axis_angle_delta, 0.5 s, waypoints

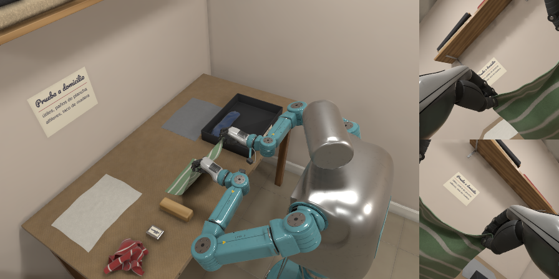R 564 -103 1037, 76 0 -64, 64 -1 76, 0, tips 16 41 123, 22 53 124, 4 53 124. L 565 102 1036, 77 0 -64, -64 0 -77, 0, tips 15 -40 125, 24 -51 126, 4 -49 126. Base. Camera -4 781 2006, 43 -60 -68, -84 -54 -6

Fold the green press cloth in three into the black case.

right position: 1.5 0.0 6.3; rotation: 0.44 -0.88 0.19 0.1; thumb: 0.1 0.8 -0.3; index: -0.1 -0.5 -0.2; middle: 0.0 0.0 0.0
left position: 1.5 0.0 6.4; rotation: -0.41 -0.76 0.51 0.1; thumb: 0.1 -1.7 -0.6; index: -0.3 1.2 -0.5; middle: 0.0 0.5 -0.2
